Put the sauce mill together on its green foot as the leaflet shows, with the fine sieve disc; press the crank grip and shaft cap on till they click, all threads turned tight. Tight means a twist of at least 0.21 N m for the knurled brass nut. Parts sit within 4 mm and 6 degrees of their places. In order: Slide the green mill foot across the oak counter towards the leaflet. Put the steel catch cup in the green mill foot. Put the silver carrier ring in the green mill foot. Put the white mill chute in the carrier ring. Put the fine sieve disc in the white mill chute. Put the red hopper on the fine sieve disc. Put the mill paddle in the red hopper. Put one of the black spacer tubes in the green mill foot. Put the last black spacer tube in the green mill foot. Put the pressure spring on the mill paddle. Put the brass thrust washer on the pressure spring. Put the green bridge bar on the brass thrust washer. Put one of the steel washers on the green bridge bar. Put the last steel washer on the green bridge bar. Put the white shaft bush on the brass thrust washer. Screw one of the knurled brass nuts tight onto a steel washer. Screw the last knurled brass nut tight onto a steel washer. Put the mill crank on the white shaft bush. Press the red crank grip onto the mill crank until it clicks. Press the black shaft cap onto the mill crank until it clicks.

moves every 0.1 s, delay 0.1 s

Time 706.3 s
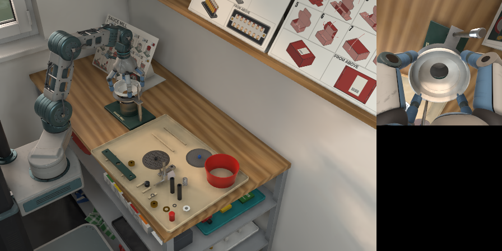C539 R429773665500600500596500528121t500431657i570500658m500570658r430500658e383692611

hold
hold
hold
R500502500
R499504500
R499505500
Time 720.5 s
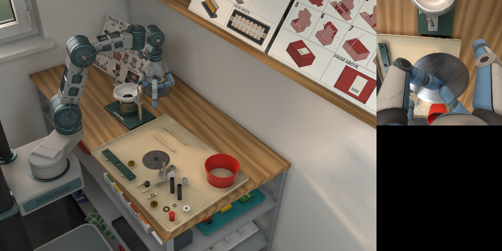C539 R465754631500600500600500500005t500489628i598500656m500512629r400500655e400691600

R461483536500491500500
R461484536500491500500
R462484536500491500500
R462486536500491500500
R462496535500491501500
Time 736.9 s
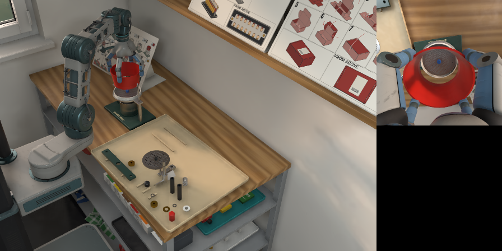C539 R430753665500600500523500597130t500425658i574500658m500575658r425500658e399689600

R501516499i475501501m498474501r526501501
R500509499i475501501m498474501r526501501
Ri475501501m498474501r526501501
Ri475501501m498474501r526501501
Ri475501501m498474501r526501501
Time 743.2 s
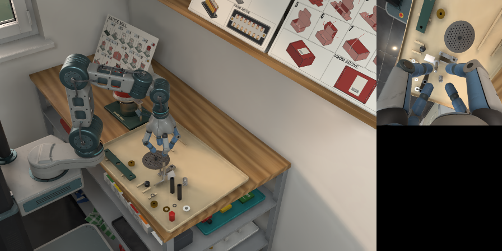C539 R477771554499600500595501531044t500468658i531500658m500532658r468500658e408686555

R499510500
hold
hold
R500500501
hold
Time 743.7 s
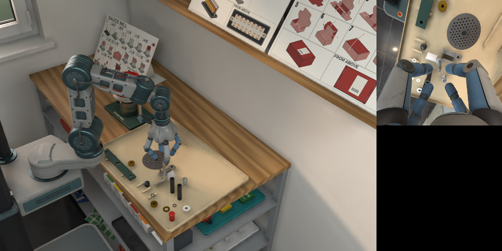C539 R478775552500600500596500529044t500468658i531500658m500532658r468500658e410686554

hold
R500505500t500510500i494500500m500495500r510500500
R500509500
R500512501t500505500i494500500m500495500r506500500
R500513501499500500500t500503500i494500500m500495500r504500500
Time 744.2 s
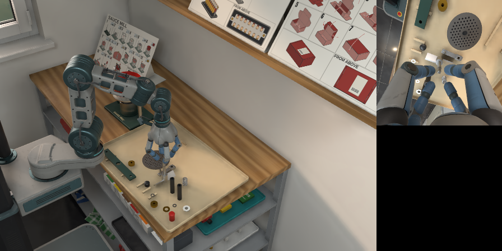C539 R478778552500600500596500529032t500477658i527500658m500528658r476500658e411686554

R500515500m500495500
R500516500t500503499i497500499m500497499r504500499
R500517500t500507497i492500496m500492496r510500496
R500517500t500501500i499500500m500498500r501500500
R500517500t500499501
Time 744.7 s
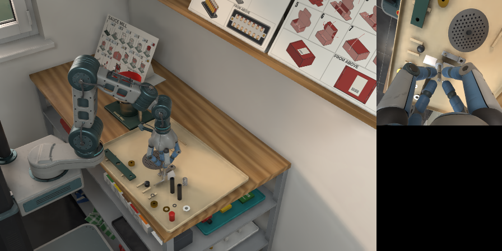C539 R478787552500600500596500529021t500481656i519500656m500521656r482500656e414686554

R500517500
R500515500
R500511500
Rr499500500
R499501500
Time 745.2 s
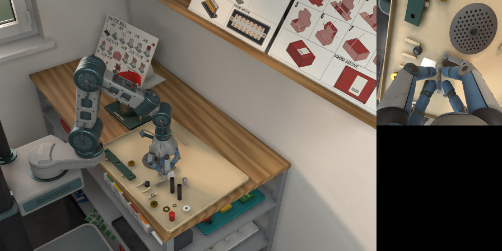C539 R478794552500600500596500529024t500479658i521500658m500522657r479500657e419687554

R500500500
hold
Rt500505500i495500500m500495500r505500500
hold
Rt500506500i495500500m500495500r505500500
Rt500506500i494500500m500495500r505500500
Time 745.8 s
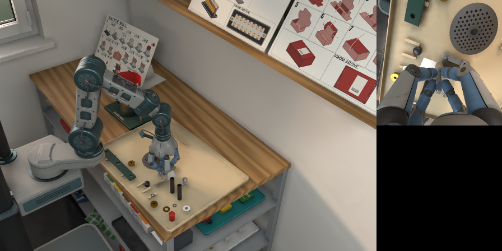C539 R478794552500600500596500529016t500483658i517500658m500518658r482500658e419687554

Rt500505500i495500500m500495500r505500500
Rt500501500i494500500m500495500r505500500
Rt500502499i498500499m500498499r502500499
Rt500507496i490500495m500491495r509500495
Rt500513493i482500489m500483489r517500489
Rt500516491i477500486m500477486r523500486
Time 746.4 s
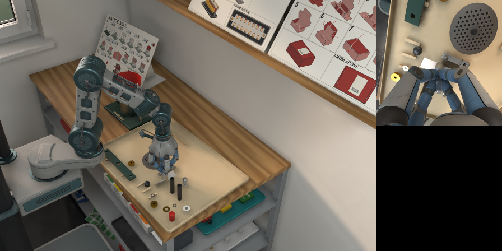C539 R478794552500600500596500529009t500487658i513500658m500514658r486500658e419687554

Ri478500486m500478487
Rm500479487r521500487
hold
hold
R500495500
R500490500
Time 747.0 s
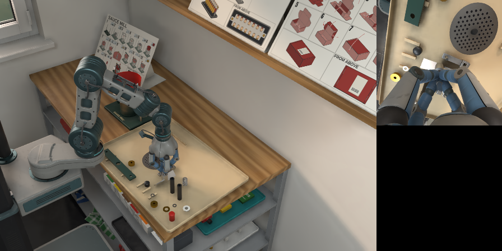C539 R478794552500600500596500529006t500488657i512500657m500513657r487500657e419687554

R500488500
R500487500
R500477500
R498466502
R490460511500495500500
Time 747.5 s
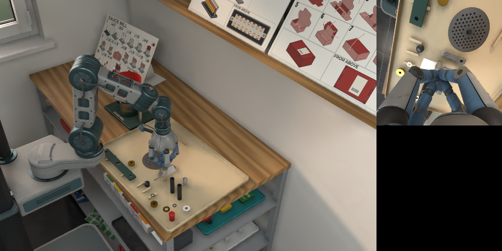C539 R478785552500600500596500529006t500488657i512500657m500513657r487500657e415687554

R483460522500490501500
R475467532500486501500
R470474539500483501500
R467479542500481501500
R466480542500481501500
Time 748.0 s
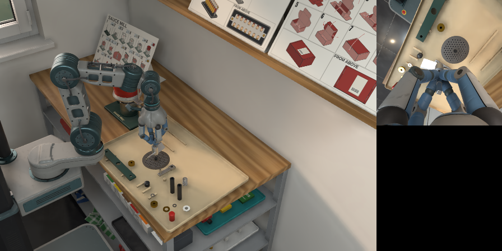C539 R466767567500600499587500549006t500488657i512500657m500513657r487500657e398686557

R467481542500481501500
R468481543501481501500
R470481544501480501500
R472481544500480501500
R474481546500481501500
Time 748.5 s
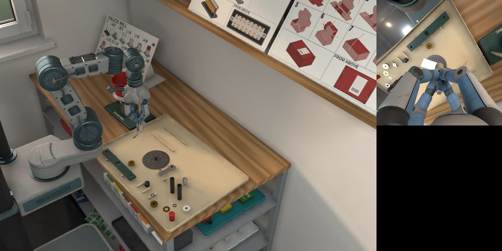C539 R450757589501600500565500576006t500488657i512500657m500513657r487500657e385689557

R476481547500481501500
R479480548500481501500
R481480548500481500500
R484481549501481500500
R486481550500481500500
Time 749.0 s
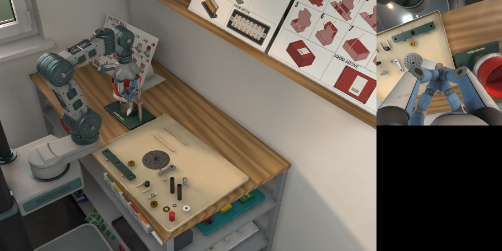C539 R438746614500600500535500594006t500488657i512500657m500513657r487500657e387688562

R489481548500482500500
R491482546500483500500
R493482547500483500500
R493482551501482500500
R493483553501481500500
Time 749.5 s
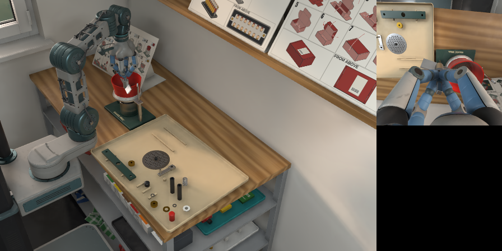C539 R433736639500600499503501600006t500488657i512500657m500513657r487500657e395686578

R492485552501481500500
R493500547501483500500
R495520540501486500500
R497532525501491499500
R499535511501496500500
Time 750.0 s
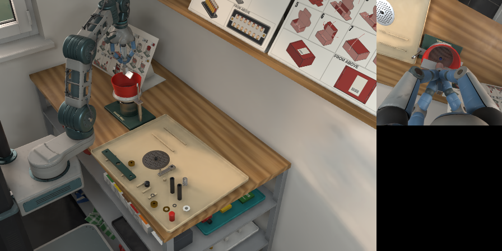C539 R430737664500600499473501596006t500488657i512500657m500513657r487500657e401689599

R500534502501499500500
R501532499e502500493
R501529499
R501522499
R500515499
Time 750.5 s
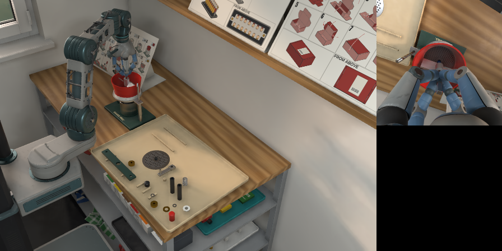C539 R430754665500600499471501596006t500488657i512500657m500513657r487500657e402690599

R499508499
R500503499
hold
hold
R500502500500501500500
R499504499500502500500
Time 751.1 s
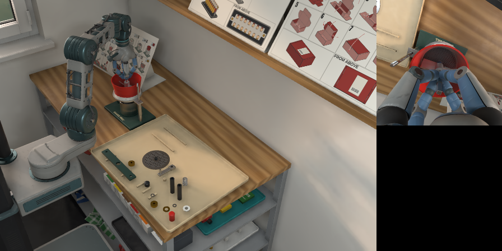C539 R429758665500600500472500596006t500488657i512500657m500513657r487500657e402689598

R499505499500502500500
R499504499
R500504500t500514492i478499486r521499487
R500505500
R500506500
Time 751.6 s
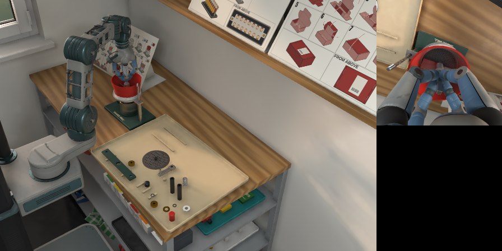C539 R429760665500600500474500596006t500488657i512500657m500513657r487500657e402689598

R500506500
hold
hold
hold
Rt500507496i488499493m500489494r511499494
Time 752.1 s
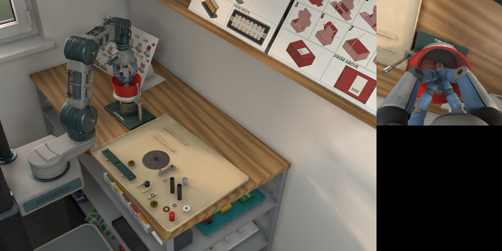C539 R429762665500600500474500596007t500488657i512500657m500513657r487500657e402690598

Rt500499500i499500500m500499500r499500500
Rt500498500i502500500m500502500r498500500
Rt500496500i504500500m500504500r496500500
Rt500495499i506500499m500506499r495500499
Rt500495500i506500500r495500500
Ri504500500m500503500r498500500
hold
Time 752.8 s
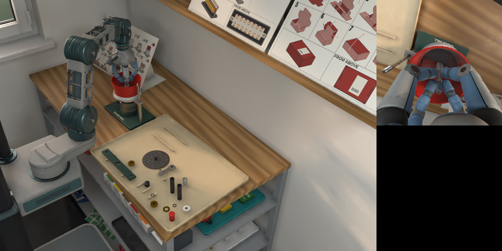C539 R429762665500600500474500596019t500481657i519500657m500519657r481500657e402689598

hold
hold
R500493500t500488500i512500500m500512500r488500500
R500486500
R500482499m500510500
R500482499
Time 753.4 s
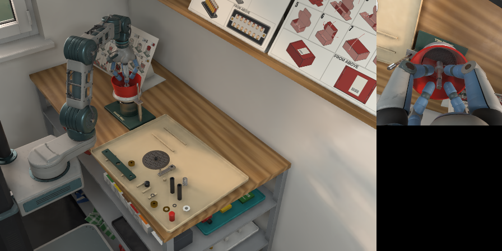C539 R429759665500600500474500596040t500470657i529500657m500529657r472500657e402689598

R500482500
R500481501
R500478500
R502476497
R509481481500502500500
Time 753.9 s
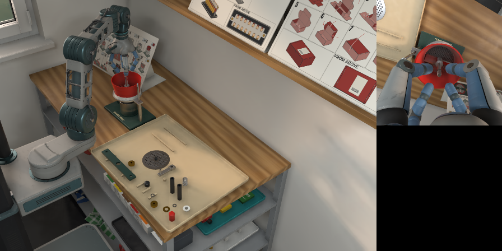C539 R429748665500600500474500596044t500469657i532500657m500531657r469500657e401689598

R516489464500503500500
R521498453500503500500
R522506450499503500500
R522511451499504501500
R522512451500504500500
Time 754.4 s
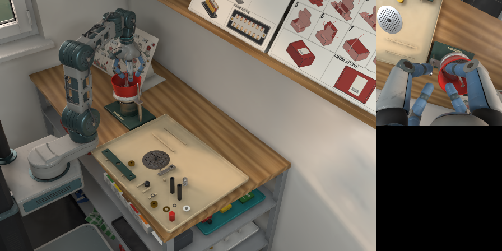C539 R438746644500600500478500598044t500469657i532500657m500531657r469500657e401687584

R522512450500504500500
R522511450499504500500
R522511451499503500500
R522512451499503500500
R522512451500504500500
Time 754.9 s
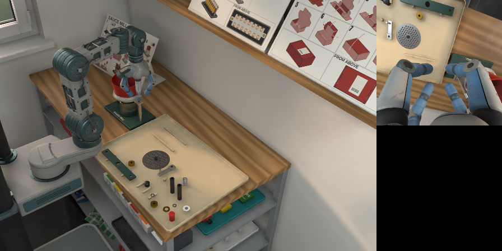C539 R450752618500600500485500599044t500469657i532500657m500531657r469500657e400686567

R522511451500504500500
R522511451499504500500
R522511451499504500500
R521512451499504500500
R521512451500503500500
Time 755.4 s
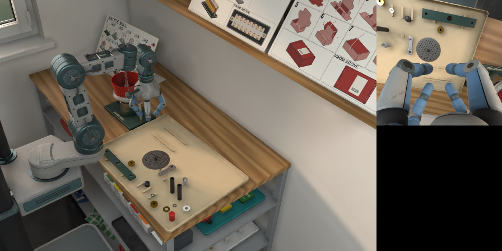C539 R462758592499600500492500600044t500469657i532500657m500531657r469500657e400686557

R522512451500503499500
R522511451499504499500
R521511451499504500500
R522512451500504500500
R522512450500504500500
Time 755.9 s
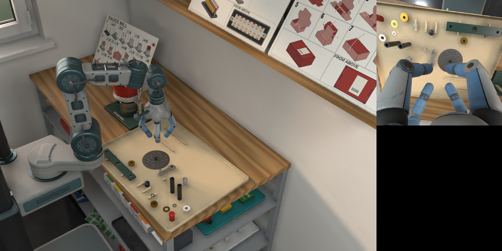C539 R473765565499600500498500600044t500469657i532500657m500531657r469500657e404686550

R522512451499503499500
R522513452499503499500
R521516454499504499500
R516524464
R509530478500502499500
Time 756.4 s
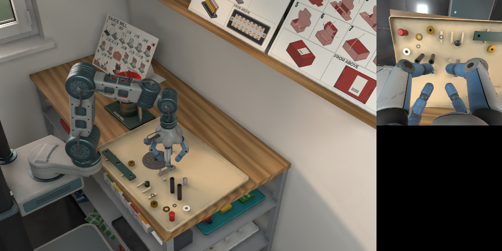C539 R485772540499600500505500600044t500469657i532500657m500531657r469500657e415687543

R504527491
R501519498
R500510501
R500503501
hold
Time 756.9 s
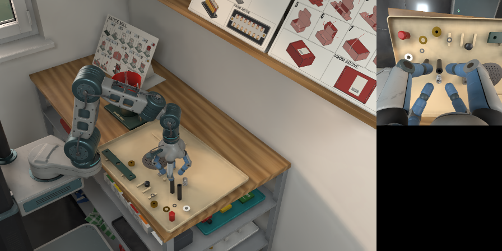C539 R486783536500600500506500600044t500469657i532500657m500531657r469500657e421688540

hold
R500505501t500504500i495500500m500496500r504500500
R500510501
R500512500t500504500i495500500m500496500r504500500
R499512500t500504500i495500500m500496500r504500500
R499514500t500504500i496500500m500496500r504500500
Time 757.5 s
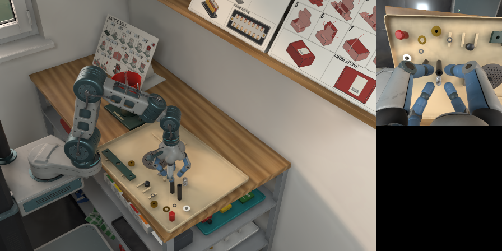C539 R486786536500600500506500600037t500472657i527500657m500528657r472500657e422688540

R500515500t500502500i499500500m500498500r501500500
R500512500t500503499i495500498m500495498r505500498
R500508500t500501500i499500500m500498500r502500500
R500504500t500502499i496500498m500496499r504500499
R500502500t500504498i493500497m500493497r507500497
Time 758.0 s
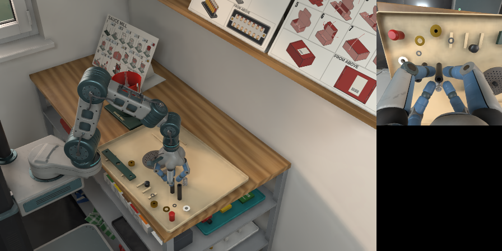C539 R486793536500600500506500600027t500477657i522500657m500523656r477500656e425689540

Rt500499501i501500501m500502501r498500501
Rt500501500i498500500m500499500r501500500
Rt500501501i500500502m500500502r500500502
Rt500504500i498500501
Rt500503501i498500501m500498501r502500501
Rt500503501i496500501m500496501r503500501
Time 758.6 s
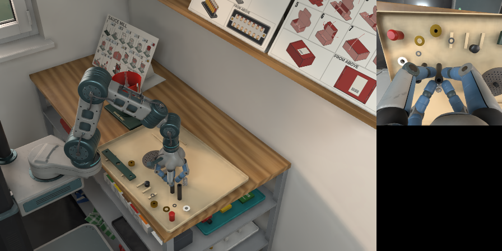C539 R486793536500600500506500600022t500480657i519500657m500520657r480500657e425689540

Rt500504500i496500500m500496500r504500500
Rt500505500i495500500m500495500r505500500
Rt500505500i499500500m500497500r501500500
Rt500502499i495500498m500495498r504500498
Rt500505497i490500495m500491495r509500495
Rt500507495i486500492m500486492r513500493
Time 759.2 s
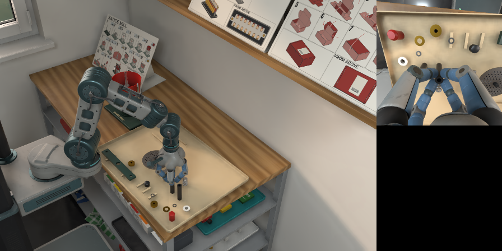C539 R486793536500600500506500600014t500484658i516500658m500517658r482500658e425689540

Ri487500493m500488493
hold
Ri489500494m500489494
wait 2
R500495500
R500490500
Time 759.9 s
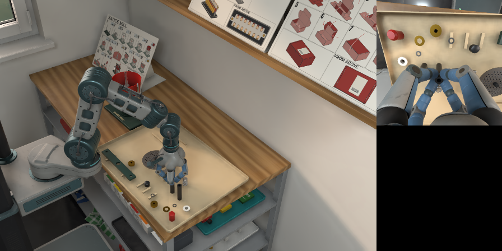C539 R486793536500600500506500600013t500484657i515500657m500516657r484500657e425689540

R500488500
R499487502
R497483511
R492479523
R488476536
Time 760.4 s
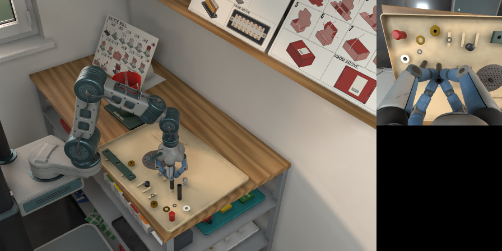C539 R486787538500600500506500600013t500484657i515500657m500516657r484500657e421688541

R484475544
R483476548
R483476549500500501500
R483476550
R483476550
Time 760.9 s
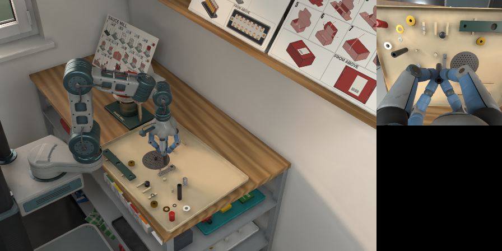C539 R478774560500600500506500600013t500484657i515500657m500516657r484500657e410686549

R483477549
R483477549
R483476549
R483476549
R483476549
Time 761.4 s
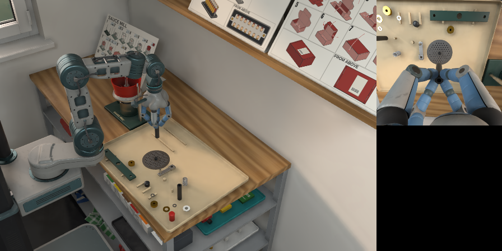C539 R469761586500600499506501600013t500484657i515500657m500516657r484500657e403686557

R483477549
R483477549
R483477549
R484476549
R484476549
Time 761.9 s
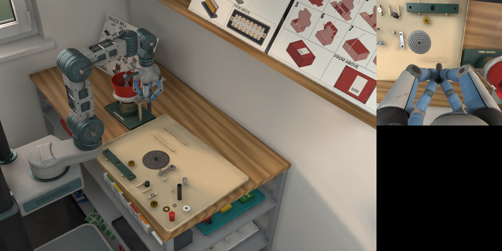C539 R459748613500600500506501600013t500484657i515500657m500516657r484500657e404686567

R483477549
R483477548
R484478547
R485481545
R489490534
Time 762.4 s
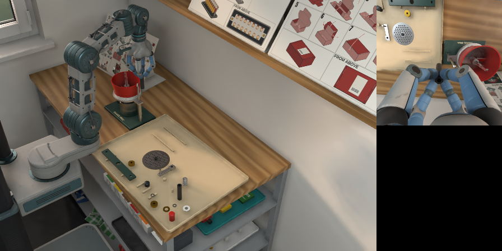C539 R450736638500600499506501600013t500484657i515500657m500516657r484500657e406687584

R493499522
R497507510
R499510503
R500507500
R501502499
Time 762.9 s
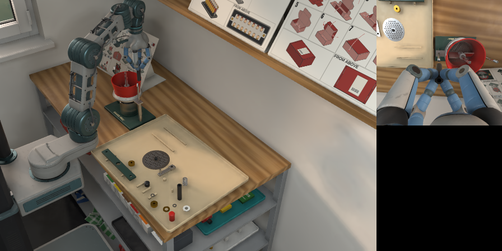C539 R446735649500600499506501600013t500484657i515500657m500516657r484500657e407689592

hold
hold
R498501498
R496502496
R496501496
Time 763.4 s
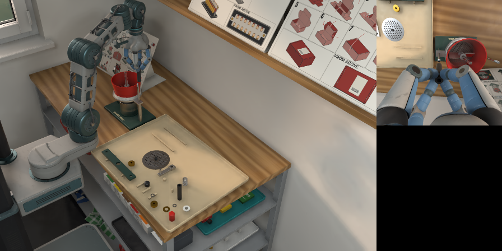C539 R446736649500600500506500600013t500484657i515500657m500516657r484500657e407689591

R496501496
R497503497
R498504498
R499504500
R500504500
